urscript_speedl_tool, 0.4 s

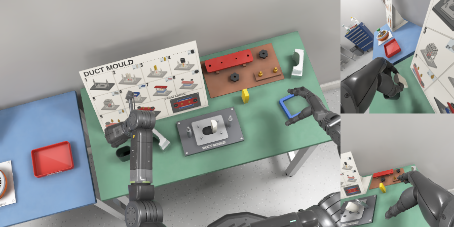R 270 1462 537, -73 67 13, 18 0 98, 96, tips 15 -12 123, 21 106 124, 4 106 125, -13 107 122, -28 104 102. L -342 1554 485, -6 99 13, 97 3 26, 14, tips 15 -26 124, 16 -67 125, 7 -43 65, -10 -41 58, -21 -41 53. Base. Camera 1641, -9 94 34, 100 10 0

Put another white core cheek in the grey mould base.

speedl(in_tool([0.000, 0.000, 0.000, 0.00, 0.00, 0.00]), a=5) # right
rq_move(0) # right
set_thumb([0.000, 0.000, 0.000]) # right
set_index([0.000, 0.000, 0.000]) # right
set_middle([0.000, 0.000, 0.000]) # right
set_ring([0.000, 0.000, 0.000]) # right
set_little([0.000, 0.000, 0.000]) # right
speedl(in_tool([0.001, -0.001, -0.010, 0.00, 0.00, 0.00]), a=5) # left
rq_move(255) # left
set_thumb([0.000, 0.000, 0.000]) # left
set_index([0.000, 0.000, 0.000]) # left
set_middle([0.000, -0.003, -0.005]) # left
set_ring([-0.002, -0.002, -0.004]) # left
set_little([0.000, -0.001, -0.003]) # left
set_base([0.000, 0.000, 0.000])
